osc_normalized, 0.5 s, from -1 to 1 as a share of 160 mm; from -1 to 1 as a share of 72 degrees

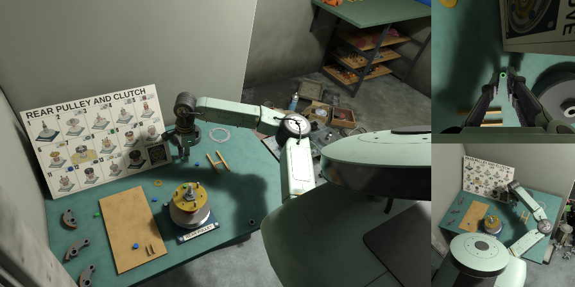R 741 83 870, 0 1 -100, 99 -11 0, 15. Base. Camera 51 379 1699, 60 -37 -71, -46 -88 7

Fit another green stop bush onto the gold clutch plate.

[0.000, 0.000, 0.000, 0.000, 0.000, 0.000, 1.00, 0.000, 0.000, 0.000]
